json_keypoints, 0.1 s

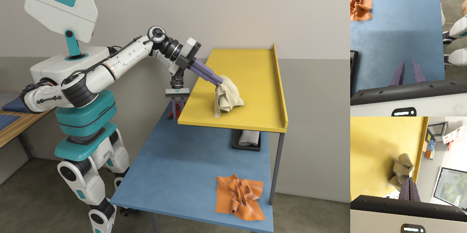R 700 -32 483, 80 9 -59, 59 6 81, 3. L 411 249 115, 11 -42 -90, -96 -27 1, 28. Base. Camera 887 -815 841, -36 77 -52, 92 37 -9
{"right": {"points": [603.4, -42.3, 553.2, 693.2, -32.3, 473.4, 706.5, -31.0, 491.7]}, "left": {"points": [397.6, 300.2, 223.0, 387.8, 243.0, 115.3, 434.3, 255.9, 115.0]}, "base": [0.0, 0.0, 0.000]}

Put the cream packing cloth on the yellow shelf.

{"right": {"points": [588.8, -43.9, 539.3, 680.0, -33.7, 461.3, 691.6, -32.6, 477.6]}, "left": {"points": [397.5, 300.1, 223.0, 387.7, 242.9, 115.2, 434.2, 255.9, 115.0]}}
